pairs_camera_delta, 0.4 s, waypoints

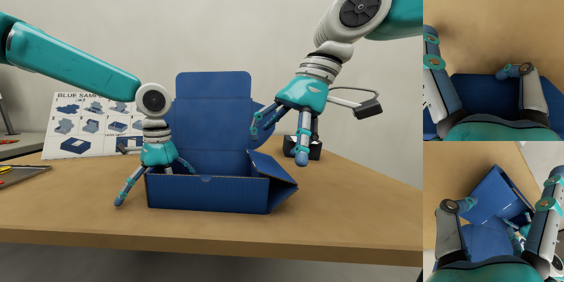R 132 5 291, -34 87 36, -94 -35 -3, 73, tips 0 -44 123, 96 0 109, 0 43 123, -94 0 110. L -123 120 358, 0 97 26, -68 -19 70, 15, tips 0 14 110, 95 0 109, 0 -14 110, -94 0 110. Base. Head 0 14. Camera 209, 0 -97 -25

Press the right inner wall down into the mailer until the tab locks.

R: position x=+12 y=+0 z=+0 rotation rx=+5.4 ry=-16.5 rz=+2.5 grip=+1 thumb thumb_x=+0 thumb_y=-1 thumb_z=+0 index index_x=+1 index_y=+0 index_z=-1 middle middle_x=+0 middle_y=+1 middle_z=+0 ring ring_x=-2 ring_y=+0 ring_z=-2 | L: position x=+0 y=+8 z=+2 rotation rx=-0.5 ry=+0.0 rz=+0.0 grip=-15 thumb thumb_x=+0 thumb_y=-6 thumb_z=-3 index index_x=+3 index_y=+0 index_z=-3 middle middle_x=+0 middle_y=+7 middle_z=-4 ring ring_x=-3 ring_y=+0 ring_z=-3 | base forward=-1 left=+0 turn_left=+0.0 | head pan=+0.4 tilt=+0.0
